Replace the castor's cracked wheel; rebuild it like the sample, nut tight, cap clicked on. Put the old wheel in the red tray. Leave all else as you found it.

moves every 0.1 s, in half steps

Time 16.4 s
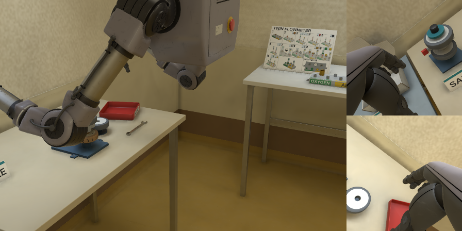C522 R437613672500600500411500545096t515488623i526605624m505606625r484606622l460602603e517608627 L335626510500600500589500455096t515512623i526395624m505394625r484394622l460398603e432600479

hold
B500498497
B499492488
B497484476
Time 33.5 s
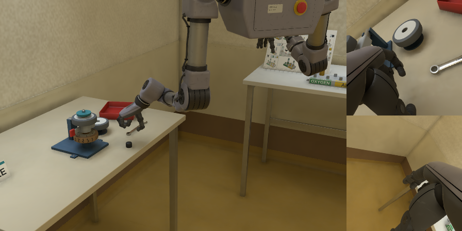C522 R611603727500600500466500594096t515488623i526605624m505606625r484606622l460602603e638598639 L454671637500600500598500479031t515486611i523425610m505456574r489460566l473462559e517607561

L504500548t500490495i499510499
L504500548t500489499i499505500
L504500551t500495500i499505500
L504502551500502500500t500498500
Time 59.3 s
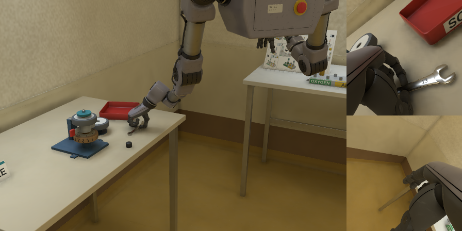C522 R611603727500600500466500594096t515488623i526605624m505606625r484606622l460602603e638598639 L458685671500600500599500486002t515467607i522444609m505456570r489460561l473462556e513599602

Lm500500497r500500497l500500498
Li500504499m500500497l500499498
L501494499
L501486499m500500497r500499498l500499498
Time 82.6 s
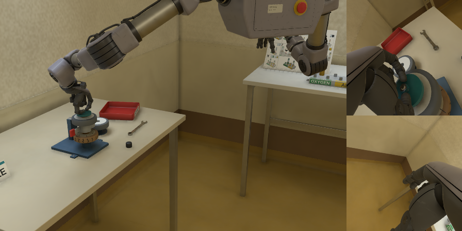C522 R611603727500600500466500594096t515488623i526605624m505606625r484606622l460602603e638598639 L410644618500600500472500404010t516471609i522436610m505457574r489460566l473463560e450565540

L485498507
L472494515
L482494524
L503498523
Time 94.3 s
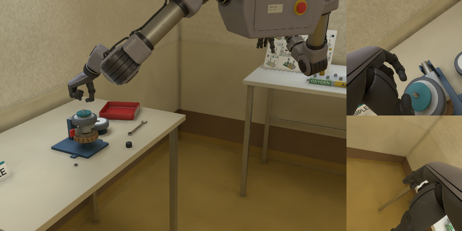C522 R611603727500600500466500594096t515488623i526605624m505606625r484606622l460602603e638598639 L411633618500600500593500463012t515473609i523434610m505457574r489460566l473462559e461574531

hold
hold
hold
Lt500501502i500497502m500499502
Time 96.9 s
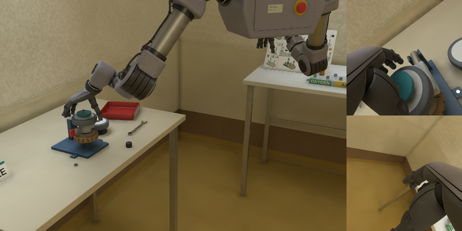C522 R611603727500600500466500594096t515488623i526605624m505606625r484606622l460602603e638598639 L411649619500600500593500463096t516522618i527385618m505383619r483384616l459392599e473588538

Lt500498501i500500501m500502502r500502501l502507505
Lt500495503i500504503m500506504r501506504l502509506
Lt500492505i499508505m500509505r501509505
Lt500490505i499510505m500511504r501510505l501504502
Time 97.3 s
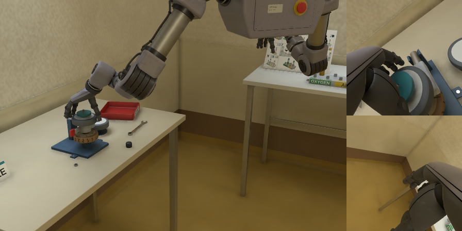C522 R611603727500600500466500594096t515488623i526605624m505606625r484606622l460602603e638598639 L411649619500600500593500463096t516517621i526389622m505390624r484391620l461400605e473588538

Lt500495502i499511504m500511502r501511502l501503502
Lt500497501m500505501r501509501
Lt499496501i500503501r500504500l500499500
Li500502500r500502500l500501500
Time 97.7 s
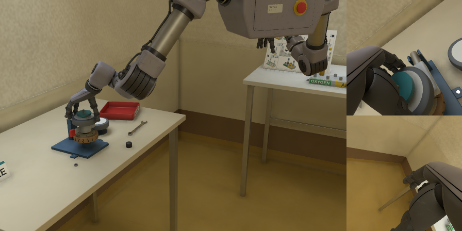C522 R611603727500600500466500594096t515488623i526605624m505606625r484606622l460602603e638598639 L411649619500600500593500463096t515511623i526397625m505397625r484400622l461403606e473588538

hold
Lt500497501l500501500
Lt500490502i500505501m500502500r500503500l500499500
Lt501478504i499511503m500506501l500501501
Lt501467503i499517503m500509501
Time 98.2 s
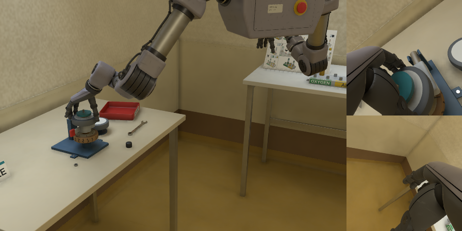C522 R611603727500600500466500594096t515488623i526605624m505606625r484606622l460602603e638598639 L411649619500600500593500463094t515507624i525399625m505397625r485402621l461403606e473588538

Lt501468502i499518503m500510501r500505501
L500498500
L499490499
L499478499i499518503
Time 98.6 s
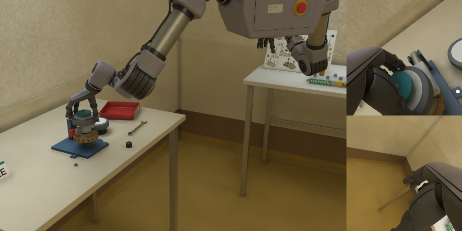C522 R611603727500600500466500594096t515488623i526605624m505606625r484606622l460602603e638599639 L411648619500600500593500463092t515505625i525399625m505397625r485403622l462405607e473587538

L497462500
L499450501
L499438501
L499432499
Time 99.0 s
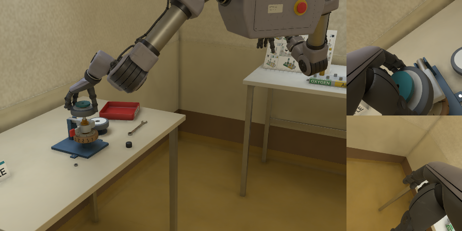C522 R611603727500600500466500594096t515488623i526605624m505606625r484606622l460602603e638598639 L411637619500600500593500463092t515505625i525399625m505397625r485403622l462405607e467581534

L491442492
L483460481
L470482465
L458504451
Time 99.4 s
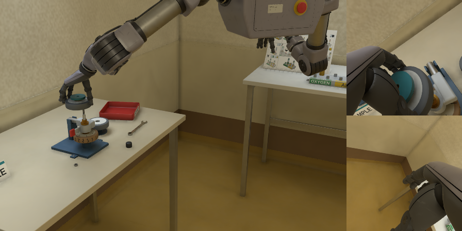C522 R611603727500600500466500594096t515488623i526605624m505606625r484606622l460602603e639598639 L407631614500600500593500463092t515505625i525399625m505397625r485403622l462405607e455564528

L445528436
L441548429
L442562428
L445572430
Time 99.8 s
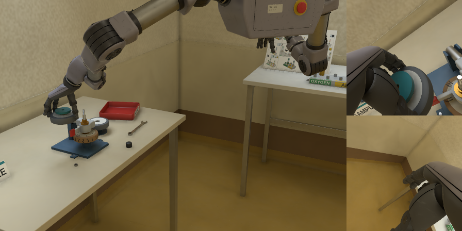C522 R611603727500600500466500594096t515488623i526605624m505606625r484606622l460602603e639598639 L395641599500600500593500462092t515505625i525399625m505397625r485403622l462405607e452555525

L445582436
L449588443
L458598451
L467600460t502471502i499519503m500511501
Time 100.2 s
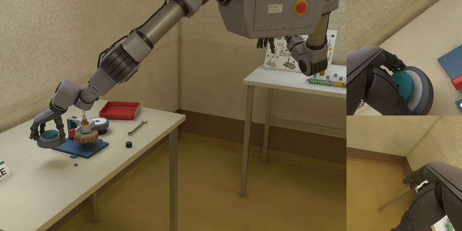C522 R611603727500600500466500594096t515488623i526605624m505606625r484606622l460602603e638598639 L385660587501600500593500462092t515505625i525399625m505397625r485403622l462405607e461572529

L477596472
L487584485
L494564494
L499544501
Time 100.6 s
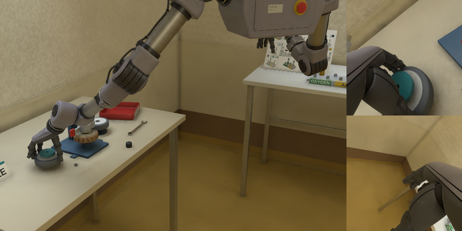C522 R611603727500600500466500594096t515488623i526605624m505606625r484606622l460602603e638599639 L382676584500600500593500462092t515505625i525399625m505397626r485403622l462405607e467585542

L500526503
L500516503
L499508501
hold
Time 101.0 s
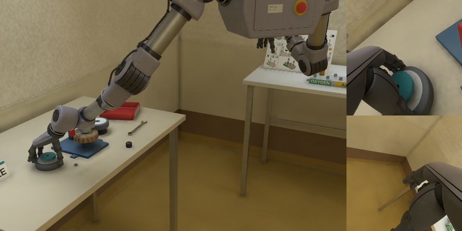C522 R611603727500600500466500594096t515488623i526605624m505606625r484606622l460602603e638598639 L382679584500600500593500462092t515506625i525399625m505397626r485403622l462405607e468587548

hold
Lt502472502i499518502m500510500
Lt501487502i499508502m500505500r500502500
L500502500t500501500i500499500m500500501r500499500
Lm500499500l500499500
Lm500499500r500499500
Lt500499500i500500501m500499500r500499500l500498499
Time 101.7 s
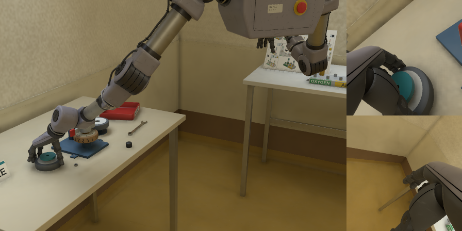C522 R611603727500600500466500594096t515488623i526605624m505606625r484606622l460602603e638598639 L382679584500600500593500463096t515509624i526397625m505396626r485402622l462405607e468587548

Lt500499500i500499500m500498500r500498500
Lt500504499i500496499m500495498r499494500l499494497
Lt500509496i501492496m500491496r499488497l498491495
Lt500511495i501488494m500492496r499488497l497488493
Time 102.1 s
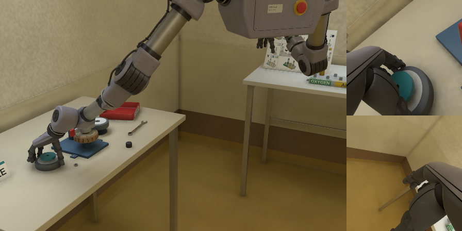C522 R611603727500600500466500594096t515488623i526605624m505606625r484606622l460602603e638598639 L382679584500600500593500463096t515513623i526393624m505391624r484395621l461402605e468587548

Lt500506497i501495497m500496498r499492497l498489493
Lm500500499
Li500503501m500501500l499496497
L500492500l499496497
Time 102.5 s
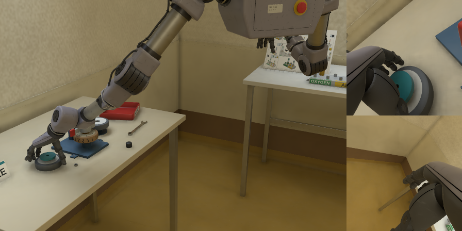C522 R611603727500600500466500594096t515488623i526605624m505606625r484606622l460602603e638598639 L382679584500600500593500463096t515518620i527388621m505387622r483388618l459394601e468587548

L500480500
L500464500
L501454499
L512444511
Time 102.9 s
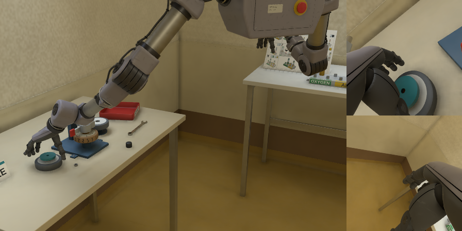C522 R611603727500600500466500594096t515488623i526605624m505606625r484606622l460602603e639598639 L382673584500600500593500463096t515518620i527389621m505388622r483388618l459393600e467584541

L523434528
L542426551
L559426571501498499500
L573434586
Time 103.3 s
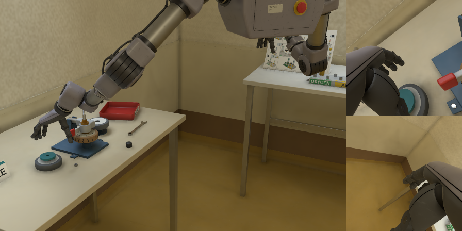C522 R611603727500600500466500594096t515488623i526605624m505606625r484606622l460602603e639598639 L390658594499600500593500463096t515518620i527389621m505388622r483387618l459393600e464576530

L578442595
L575454592
L567466581
L552480564
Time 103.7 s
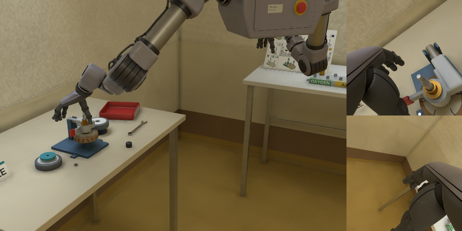C522 R611603727500600500466500594096t515488623i526605624m505606625r484606622l460602603e638598639 L406648612500600501593500464096t515518620i527389621m505388622r483387618l459393600e468580532

L536494543
L520502525
hold
hold
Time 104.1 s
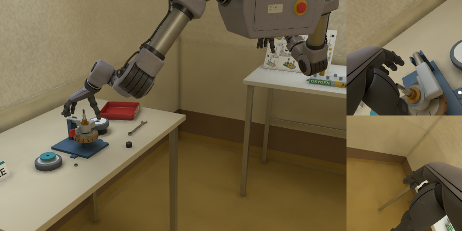C522 R611603727500600500466500594096t515488623i526605624m505606625r484606622l460602603e638598639 L411647618500600501593500464096t515518620i527389621m505388622r483387618l459393600e472586537

L499500499
Lt500499500r500501500l500501501
L500506500t500496502i500503502m500503502r500504502l502507505
L501514499500498500500t500492504i499506504m500507504r501507503l502510506
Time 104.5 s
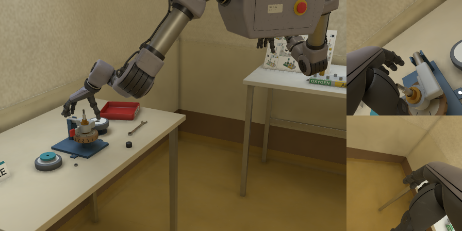C522 R611603727500600500466500594096t515488623i526605624m505606625r484606622l460602603e638598639 L410648618500600500593500463096t515517620i527389621m505388622r483389619l460395601e472586537

L501520499t500490504i499509504m500510503r501510503l502511506
L501524499t500489503i499511503m500511502r501511502
L500522500t500490501i499510501m500511500r501510501l501506503
L500522500t500494500i499508500m500511500r501509500l501506502
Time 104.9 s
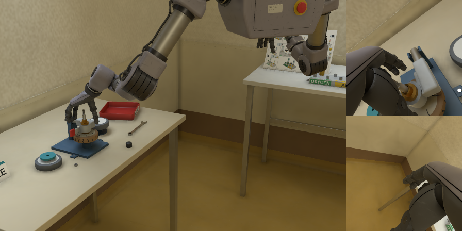C522 R611603727500600500466500594096t515488623i526605624m505606625r484606622l460602603e638598639 L411652618500600500593500464088t515505624i525402626m505401625r485402622l462406607e474589539

L500520500500498500500i499508500m500511500r501510500l502508502
L500516500t500496500i499509500m500506500r501510500l501502501
L500512500t500494500i499506500m500505500r500505500l501503501
L500512500t500494500i500505500m500504500r500504500
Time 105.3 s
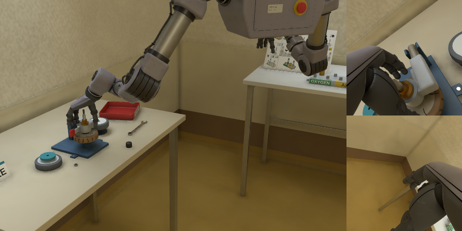C522 R611603727500600500466500594096t515488623i526605624m505606625r484606622l460602603e638598639 L411656618500600500594500465073t515499624i524412625m505411625r486413622l463412609e476591540

L500512500t500494500i500503500
L500510500t500498500i500501500m500501500l500501500
L500508500t500491500i500505500m500502500
Lt500498500i500501500m500501500
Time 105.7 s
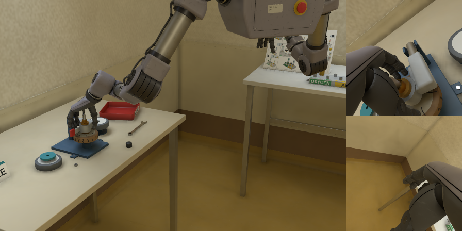C522 R611603727500600500466500594096t515488623i526605624m505606625r484606622l460602603e638598639 L411658618500600500594500465064t515493624i524415625m505414625r486415622l464415610e477592541

Lt500493500i500503500m500502500
Lt500501500i500498500m500499500
Lt499500500i500501500m500501500l500499500
Lt500498500i500504500m500504500r500504500l501502500
Lt500493500i499508500m500507500r501507500l501506500
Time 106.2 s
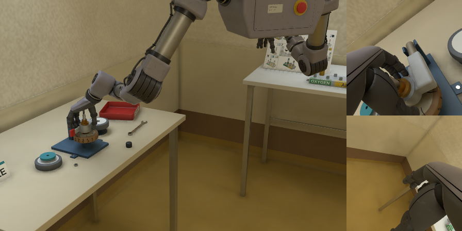C522 R611603727500600500466500594096t515488623i526605624m505606625r484606622l460602603e638598639 L411658618500600500594500465056t515489624i524419625m505417625r486417622l464416610e477592541

Lt500490500i499510500m500510500r501510500l502509500
Lt500489500i499511500m500511500r501511500l502509499
Lt500490500i499511500m500511500r501511500l502509499
Lt500494500i500501500m500504500r500506500l502508500
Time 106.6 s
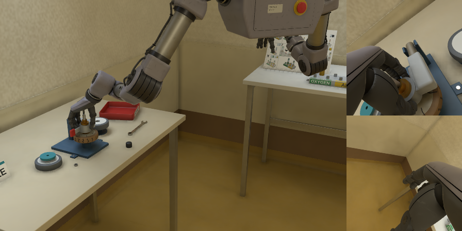C522 R611603727500600500466500594096t515488623i526605624m505606625r484606622l460602603e638598639 L411658618500600500594500465038t515480625i523428626m505427626r487430622l467428609e477592542

Lt501487497i499507498m500502498r500503500
Lt503472491i499514495m500506497r500504499
L500500500t504463486i498521494m500510496r500506498
hold
L500492500t504463486i498523493m500513496l500502500
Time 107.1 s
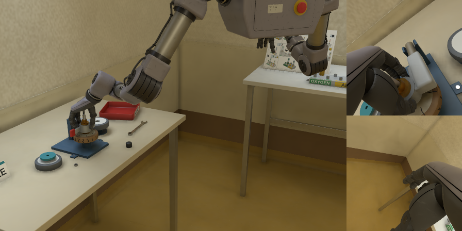C522 R611603727500600500466500594096t515488623i526605624m505606625r484606622l460602603e638598639 L411658618500600500594500465035t515478624i523428625m505427625r487430622l467431610e477592542

L500484500
L497468500
L499450499
L499434499
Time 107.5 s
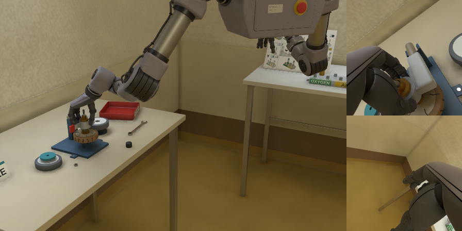C522 R611603727500600500466500594096t515488623i526605624m505606625r484606622l460602603e638598639 L411652618500600500594500465035t515477624i523428625m505427625r487430622l468433610e474589539

L499430499
L500424500
L499422499
L500428494
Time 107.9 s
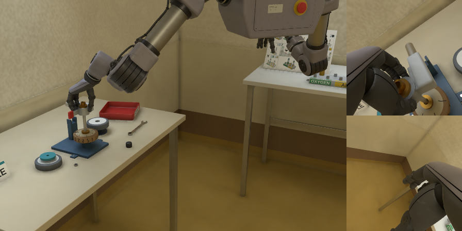C522 R611603727500600500466500594096t515488623i526605624m505606625r484606622l460602603e639598639 L411637618500600500594500465035t515477624i523428625m505427625r487430621l468433610e465579533

L498438487500498500500
L499460472500494500500
L499484455500488500500
L501512435500482500500
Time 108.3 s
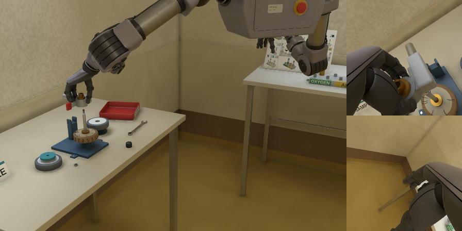C522 R611603727500600500466500594096t515488623i526605624m505606625r484606622l460602603e639598639 L411629612500600500595500470035t515477624i523428625m505427625r487430621l468433610e453558526

L503534419500474500500
L502550411500466500500
L500558411501462499500
L502566411501458499500
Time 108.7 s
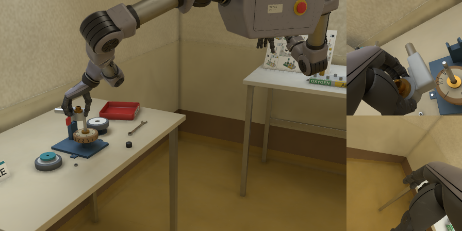C522 R611603727500600500466500594096t515488623i526605624m505606625r484606622l460602603e639598639 L411638595500600500600500491035t515477624i523428625m505427625r487430621l468433610e452550522

L501570412500456500500
L503572419500458500500
L501574421500460500500
L500576422499462501500t502464486m500512497r500505499
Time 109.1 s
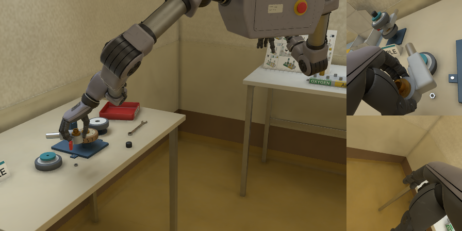C522 R611603727500600500466500594096t515488623i526605624m505606625r484606622l460602603e638598639 L411653577501600501598499521035t515477624i523428625m505427625r487430621l468433610e466566516

L501582421499464501500
L503580433500474500500
L500574445500484500500
L499560463500492503500
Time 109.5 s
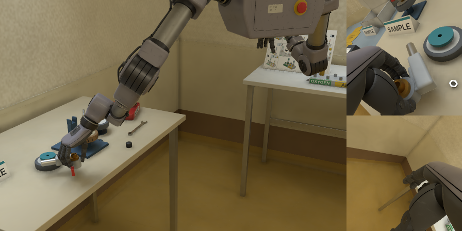C522 R611603727500600500466500594096t515488623i526605624m505606625r484606622l460602603e638598639 L412670563501600500592499540035t514477624i523428625m505427625r487430622l468433610e477578517

L500544480500496503500
L500526494
L497518500
L499512499
